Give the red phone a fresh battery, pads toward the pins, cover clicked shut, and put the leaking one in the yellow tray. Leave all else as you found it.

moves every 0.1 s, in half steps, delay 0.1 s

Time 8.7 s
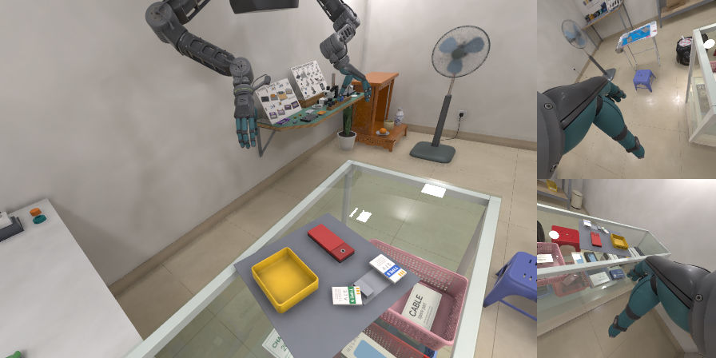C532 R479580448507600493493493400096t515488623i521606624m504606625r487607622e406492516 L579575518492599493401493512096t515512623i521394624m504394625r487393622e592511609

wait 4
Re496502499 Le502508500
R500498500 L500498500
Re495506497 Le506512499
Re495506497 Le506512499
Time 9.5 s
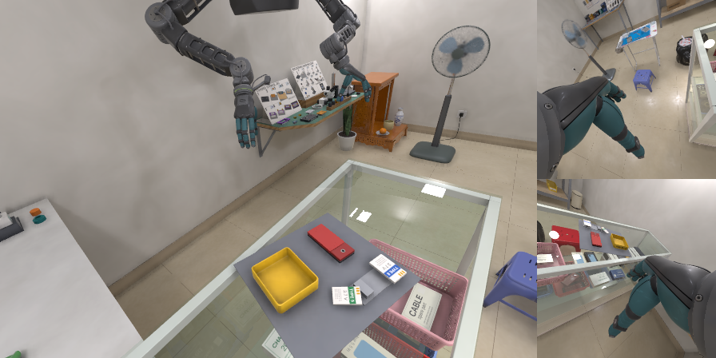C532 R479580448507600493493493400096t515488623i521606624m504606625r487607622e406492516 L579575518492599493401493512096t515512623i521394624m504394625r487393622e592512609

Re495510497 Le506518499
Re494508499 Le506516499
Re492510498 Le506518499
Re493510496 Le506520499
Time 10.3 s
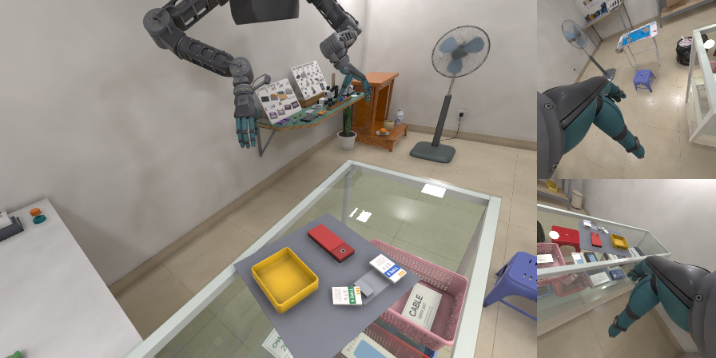C532 R479580448507600493493493400096t515488623i521606624m504606625r487607622e403496515 L579575518492599493401493512096t515512623i521394624m504394625r487393622e595519609

Re490518500 Le509528498
Re492520500 Le507530495
Re491524502 Le507530495
Re491526504 Le508530493
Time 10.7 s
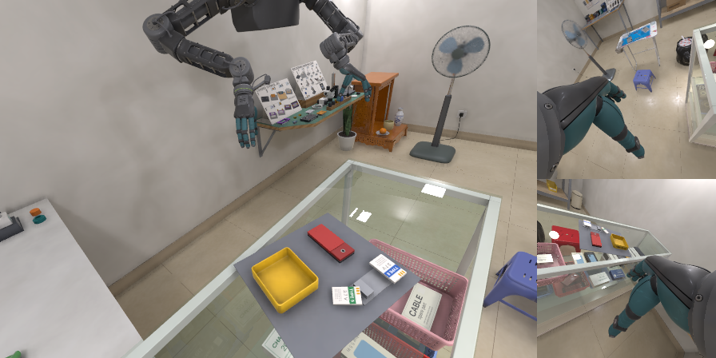C532 R479580448507600493493493400096t515488623i521606624m504606625r487607622e401500515 L579575518492599493401493512096t515512623i521394624m504394625r487393622e596525608

Re490528506 Le508532493
Re490530506 Le508532493
Re492532507 Le508532493
R500498500e492534507 Le508532491
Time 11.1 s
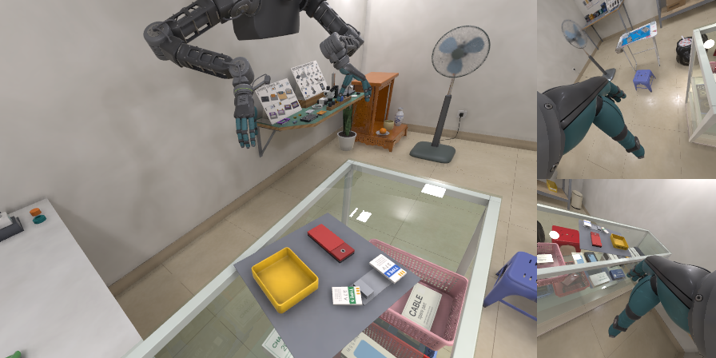C532 R479580448507600493494493400096t515488623i521606624m504606625r487607622e399505516 L579575518492599493401493512096t515512623i521394624m504394625r487393622e598531607

Re492536509 Le506534491
Re494538507 Le506532491
Re494538507 L500498498e506530491
Re494538507 Le504530489
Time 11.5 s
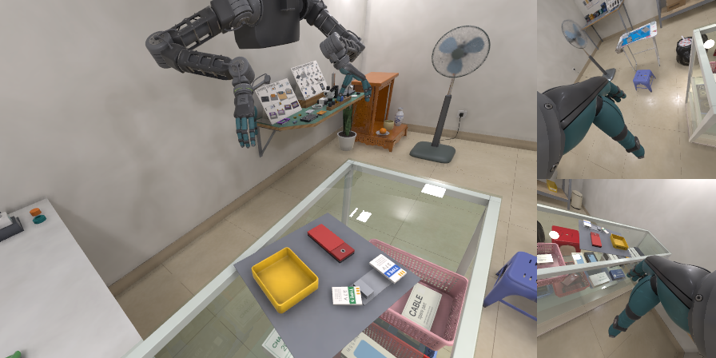C532 R479579448507600493493493400096t515488623i521606624m504606625r487607622e398513518 L579575518492599493401493512096t515512623i521394624m504394625r487393622e599538606

Re495538505 Le508528490
Re497540505 Le517516485
Re497542505 Le526504483
Re497544503 Le532490482
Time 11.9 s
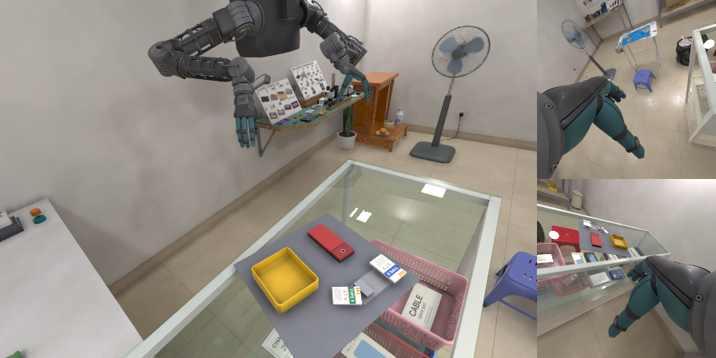C532 R479579448507600493493493400096t515488623i521606624m504606625r487607622e397520519 L579575518492599493401493512096t515512623i521394624m504394625r487393622e601543603

Re497544503 Le532482482
Re500542502 Le528482484
Re500540500 Le523488487
Re500540500 Le519492488
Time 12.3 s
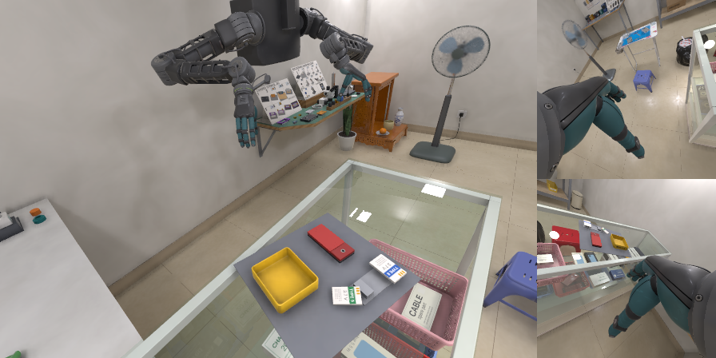C532 R479579448507600493494493400096t515488623i521606624m504606625r487607622e396529520 L579575518492599493401493512096t515512623i521394624m504394625r487393622e608540600

Re500540498 Le517494489
Re500542498 Le515494489
Re501542496 Le512496490
Re501542496 Le510496492
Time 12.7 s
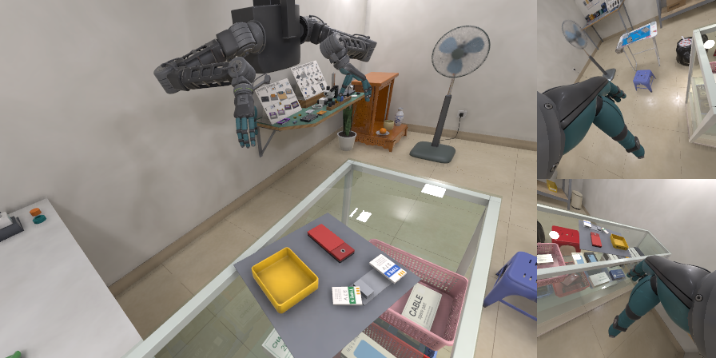C532 R479579448507600493494493400096t515488623i521606624m504606625r487607622e396537520 L579575518492599493401493512096t515512623i521394624m504394625r487393622e611539598

Re501540494 Le510498492
Re502542492 Le508498493
Re504544491 Le508500493
Re504544491 Le505500495
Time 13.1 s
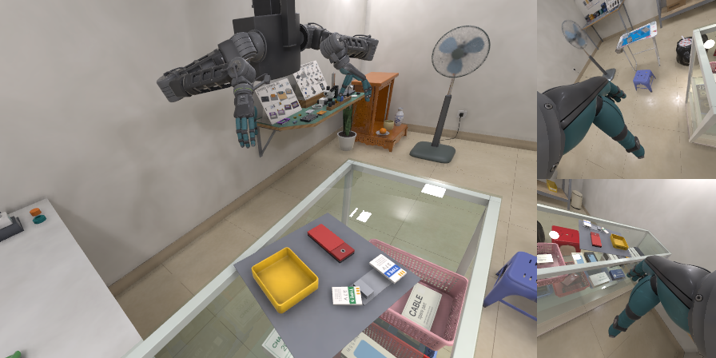C532 R479579448507600493494493400096t515488623i521606624m504606625r487607622e397546519 L579575518492599493401493512096t515512623i521394624m504394625r487393622e613538596

Re504540491 Le505500495
R500500500e504536489 Le503500497
Re504536489 L498500498e503502497
Re505536487 Le502504498
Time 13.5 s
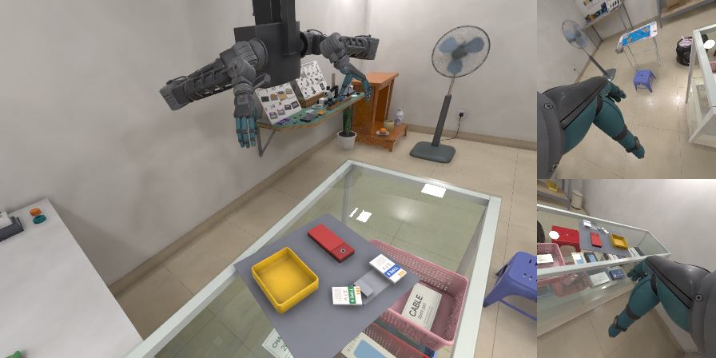C532 R479579447507600493493493400096t515488623i521606624m504606625r487607622e398554517 L579575518492599493401493512096t515512623i521394624m504394625r487393622e614538595

Re505536487 Le502504498
R500502500e505534487 Le502506500
Re505532485 Le500506500
Re506534483 L500500500e500508500
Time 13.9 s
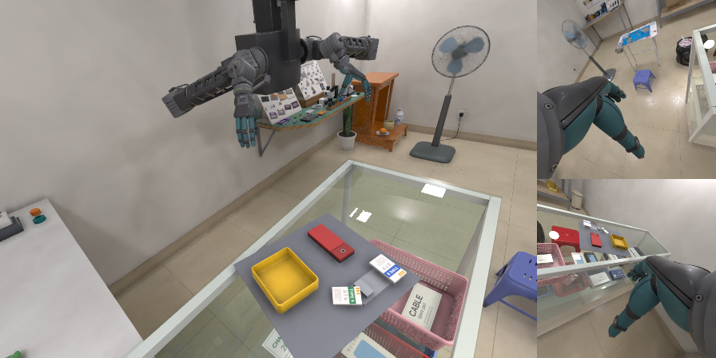C532 R479580448507600493494493400096t515488623i521606624m504606625r487607622e399561514 L579575518492599493401493512096t515512623i521394624m504394625r487393622e614539595

Re505532485 Le500506500
Re505526487 Le500504502
Re504518489 Le500502502
Re504516491 Le500504502
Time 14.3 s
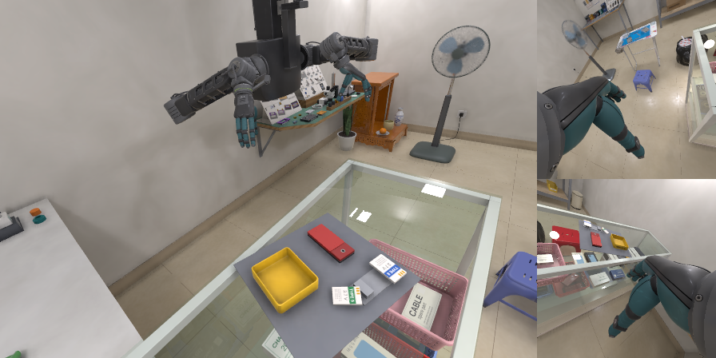C532 R479580447507600493494493400096t515488623i521606624m504606625r487607622e400568511 L579575518492599493401493512096t515512623i521394624m504394625r487393622e614540595

Re504516493 Le500504502
Re504514493 Le500504502
L500502500
Re501508496 Le500502502
